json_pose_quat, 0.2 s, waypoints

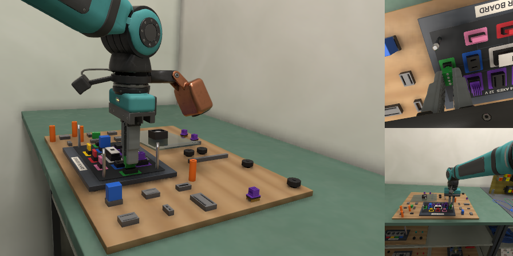R 439 316 62, 0 0 -100, -31 95 0, 12. Camera 411 -262 256, 24 94 -23, 97 -23 5
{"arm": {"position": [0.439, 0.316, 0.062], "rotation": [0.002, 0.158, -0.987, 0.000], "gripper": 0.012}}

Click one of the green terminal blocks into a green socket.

{"arm": {"position": [0.439, 0.316, 0.043], "rotation": [-0.002, 0.153, -0.988, 0.001], "gripper": 0.000}}
